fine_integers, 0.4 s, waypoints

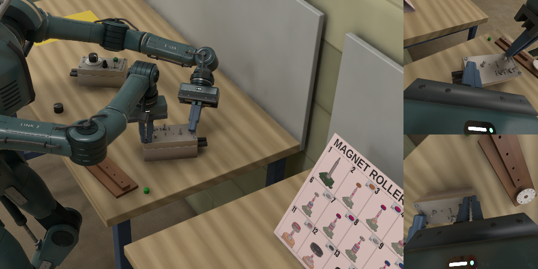R 440 51 83, -1 0 -100, -95 -31 1, 7. L 562 111 82, -11 -83 -54, -99 14 -1, 0. Base. Camera 687 -1362 1247, -5 78 -63, 100 8 2
44018,5109,8271,25372,-18426,-107,741,56187,11127,8175,14835,-17129,8148,0,0,0,0

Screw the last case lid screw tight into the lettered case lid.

44116,5079,8174,22399,-21971,-95,1341,56123,11226,7294,14970,-17198,7951,0,2,-19,-1
